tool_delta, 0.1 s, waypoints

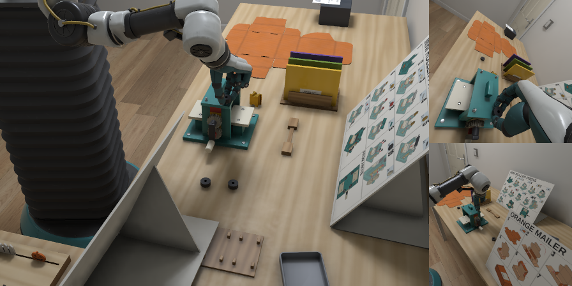R 21 583 938, 0 100 0, 61 1 80, 15, tips 15 30 124, 24 60 126, 6 60 125, -10 42 56, -22 42 51. Base. Camera 720, -1 61 79, 100 1 0

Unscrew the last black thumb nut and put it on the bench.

R500499498500500490500t500499500i500502500m500502500r500499501l500500500 B500500500
